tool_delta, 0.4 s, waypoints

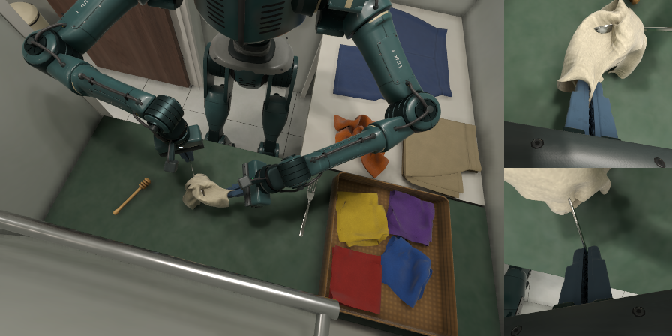R -154 620 266, 3 100 -2, -97 3 -24, 3. L -31 624 163, -70 71 -6, -8 -1 100, 2. Base. Camera 1530, 4 93 36, 100 -5 0

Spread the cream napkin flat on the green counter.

R499503500499499502497 L501499500500500500498 B500500500
